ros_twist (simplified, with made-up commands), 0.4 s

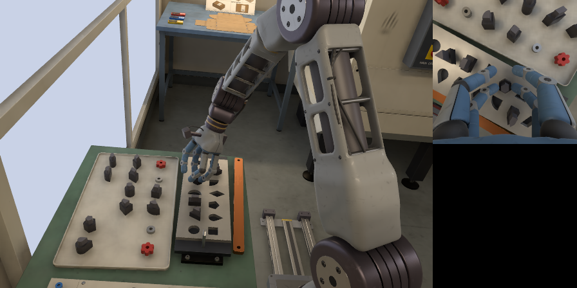R 571 -429 891, 31 19 -93, 49 -87 -1, 25, tips 19 -21 147, 18 20 147, -18 19 147, -18 -20 147. Base. Camera 576 342 1518, -7 -83 -56, -100 1 10

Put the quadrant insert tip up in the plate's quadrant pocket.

twist: {linear: {x: 0.015, y: 0.014, z: 0.030}, angular: {x: 0.00, y: 0.00, z: -0.03}}
gripper: {position: 0.024}
thumb: {thumb_x: 0.000, thumb_y: 0.003, thumb_z: 0.000}
index: {index_x: 0.000, index_y: -0.003, index_z: -0.001}
middle: {middle_x: 0.000, middle_y: 0.000, middle_z: 0.000}
ring: {ring_x: 0.000, ring_y: 0.000, ring_z: 0.000}
cmd_vel: {linear: {x: 0.000, y: 0.000}, angular: {z: 0.000}}
